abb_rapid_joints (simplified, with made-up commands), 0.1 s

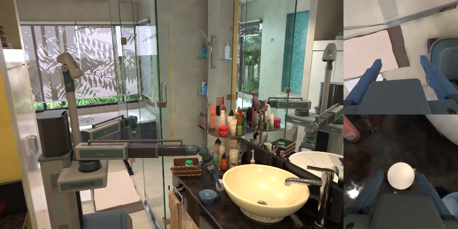R joints 14 164 153 -3 -64 6, 842 -385 51, 41 -15 -90, -34 -94 0, 69. L joints 46 29 29 0 -90 -46, 370 499 27, 0 0 -100, 0 -100 0, 80. Torso joints 459. Camera 278 -1733 880, 19 95 -26, 98 -21 -3
T_ROB_R: MoveAbsJ [14.5,163.5,153.4,-2.8,-64.3,6.1], v10, fine, tool0;
T_ROB_R: g_MoveTo 69.0;
T_ROB_L: MoveAbsJ [45.8,29.5,29.5,0.0,-90.0,-45.8], v10, fine, tool0;
T_ROB_L: g_MoveTo 80.0;
Set_torso [458.6];

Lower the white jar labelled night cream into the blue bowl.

T_ROB_R: MoveAbsJ [14.7,168.0,157.8,-2.2,-65.7,5.8], v200, fine, tool0;
